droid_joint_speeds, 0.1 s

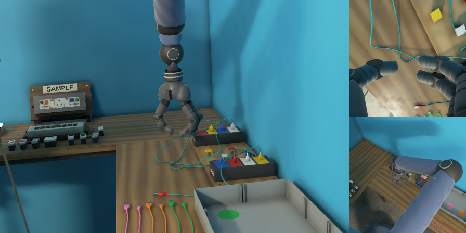R joints 98 17 -128 103 -54 -1 -145, 702 -41 108, 1 -1 -100, 74 -68 1, 32, tips 0 -28 159, 15 26 160, -15 27 161. Torso joints 866. Base. Camera 340 -1481 537, 23 94 -24, 97 -25 -6

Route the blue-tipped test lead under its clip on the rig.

[-0.12, -0.26, -0.09, 0.17, 0.09, -0.30, -0.39, 0.79, 0.000, 0.000, 0.000, 0.000, 0.000, 0.000, 0.000, 0.000, 0.000, 0.001, 0.000, 0.000, 0.00]
